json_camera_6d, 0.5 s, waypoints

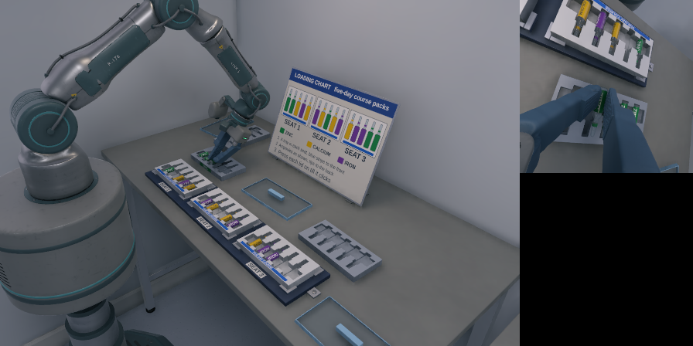R -150 -52 1376, -55 76 35, -59 -64 49, 10. Base. Camera 718, -1 -86 -52
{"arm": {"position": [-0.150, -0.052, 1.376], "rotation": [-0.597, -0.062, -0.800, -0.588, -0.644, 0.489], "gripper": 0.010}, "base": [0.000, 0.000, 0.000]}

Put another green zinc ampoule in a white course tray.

{"arm": {"position": [-0.256, -0.040, 1.326], "rotation": [-0.626, -0.087, -0.775, -0.583, -0.609, 0.539], "gripper": 0.007}, "base": [0.000, 0.000, 0.000]}
